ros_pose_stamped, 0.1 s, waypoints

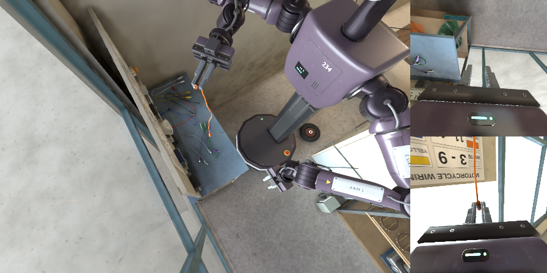R 554 -77 664, 82 54 -17, -55 83 0, 11. L 407 269 165, 30 0 -96, 0 100 0, 30. Base. Camera 677 209 1125, -12 -29 -95, -87 50 -4
right_pose: {position: {x: 0.5544, y: -0.0772, z: 0.6643}, orientation: {x: -0.219, y: 0.733, z: 0.187, w: 0.616}}
right_gripper: {position: 0.0111}
left_pose: {position: {x: 0.4073, y: 0.2695, z: 0.1653}, orientation: {x: 0.000, y: 0.989, z: -0.001, w: 0.149}}
left_gripper: {position: 0.0298}
base: {forward: 0.0000, left: 0.0000, turn_left: 0.000}

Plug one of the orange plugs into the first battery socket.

right_pose: {position: {x: 0.5544, y: -0.0768, z: 0.6670}, orientation: {x: -0.217, y: 0.732, z: 0.183, w: 0.620}}
right_gripper: {position: 0.0002}
left_pose: {position: {x: 0.4071, y: 0.2692, z: 0.1655}, orientation: {x: -0.001, y: 0.989, z: -0.003, w: 0.149}}
base: {forward: 0.0001, left: 0.0000, turn_left: 0.000}
